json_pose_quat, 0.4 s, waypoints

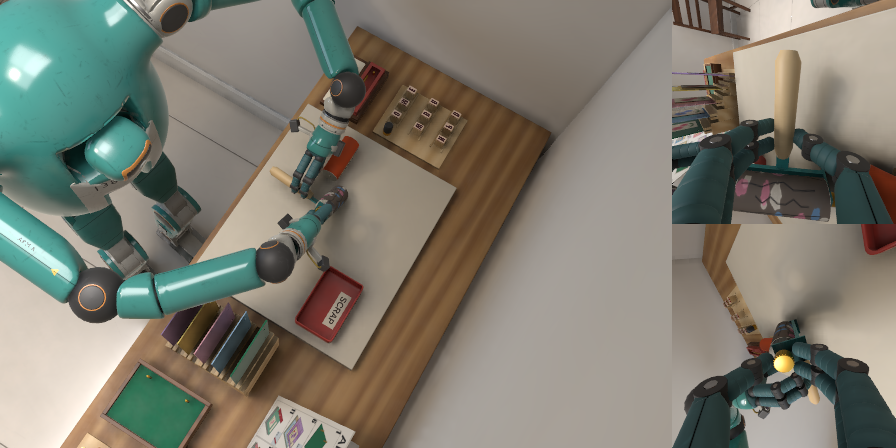R 467 224 134, -17 72 -68, -17 -70 -70, 20, tips 0 -20 145, 12 17 146, -12 18 146. L 387 257 76, 19 -71 -68, -14 66 -74, 15, tips 0 17 145, 12 -16 146, -12 -16 146. Base. Camera 740 -150 1412, -17 28 -94, 72 69 7
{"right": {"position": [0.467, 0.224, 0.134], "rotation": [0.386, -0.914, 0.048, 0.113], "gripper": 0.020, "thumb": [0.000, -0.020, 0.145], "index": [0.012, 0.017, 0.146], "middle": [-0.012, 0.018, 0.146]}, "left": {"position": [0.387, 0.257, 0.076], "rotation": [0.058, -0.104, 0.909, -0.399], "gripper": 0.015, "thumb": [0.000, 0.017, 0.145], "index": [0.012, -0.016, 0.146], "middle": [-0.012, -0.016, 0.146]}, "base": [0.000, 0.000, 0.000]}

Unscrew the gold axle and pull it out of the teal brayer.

{"right": {"position": [0.465, 0.223, 0.135], "rotation": [0.380, -0.914, 0.076, 0.123], "gripper": 0.000, "thumb": [0.000, 0.011, 0.130], "index": [0.012, -0.006, 0.136], "middle": [-0.012, -0.006, 0.136]}, "left": {"position": [0.387, 0.257, 0.077], "rotation": [0.058, -0.105, 0.909, -0.400], "gripper": 0.000, "thumb": [0.000, -0.010, 0.131], "index": [0.012, 0.007, 0.134], "middle": [-0.012, 0.007, 0.135]}}
